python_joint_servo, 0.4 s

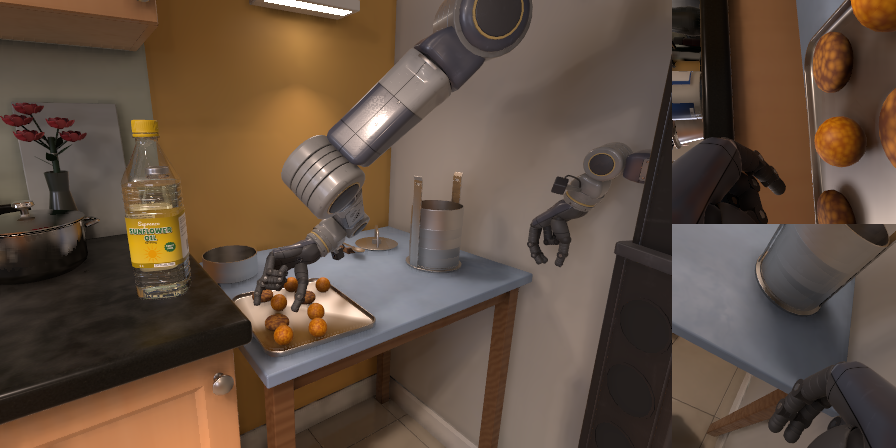R joints -24 -31 -6 125 -10 -68 14, 258 -104 107, -16 -5 -99, 95 26 -17, 25, tips 15 26 124, 23 67 125, 6 67 125, -10 40 66, -21 39 59. L joints 85 44 -118 78 0 -104 76, 250 502 57, -67 30 -68, -35 -93 -6, 42, tips 15 -8 124, 15 -86 125, 6 -43 74, -10 -40 66, -21 -39 59. Torso joints 696. Base. Camera -450 499 403, 95 -16 -26, -17 -99 0
right.servo_j([-0.418, -0.537, -0.103, 2.180, -0.174, -1.182, 0.253])
right.gripper.move(0.025)
right.move_thumb(0.015, 0.026, 0.124)
right.move_index(0.023, 0.067, 0.125)
right.move_middle(0.006, 0.067, 0.125)
right.move_ring(-0.010, 0.040, 0.066)
right.move_little(-0.021, 0.039, 0.059)
left.servo_j([1.485, 0.774, -2.051, 1.362, 0.001, -1.817, 1.335])
left.gripper.move(0.042)
left.move_thumb(0.015, -0.008, 0.124)
left.move_index(0.015, -0.086, 0.125)
left.move_middle(0.006, -0.043, 0.074)
left.move_ring(-0.010, -0.040, 0.066)
left.move_little(-0.021, -0.039, 0.059)
torso.move(0.696)
base.move(0.000, 0.000, 0.000)

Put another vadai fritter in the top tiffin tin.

right.move_index(0.023, 0.067, 0.126)
right.move_middle(0.006, 0.068, 0.125)
right.move_ring(-0.010, 0.041, 0.065)
left.servo_j([1.480, 0.763, -2.053, 1.339, -0.004, -1.800, 1.344])
left.gripper.move(0.036)
left.move_thumb(0.015, -0.012, 0.124)
left.move_index(0.015, -0.081, 0.125)
left.move_middle(0.006, -0.043, 0.073)
left.move_ring(-0.010, -0.040, 0.065)
left.move_little(-0.021, -0.039, 0.060)
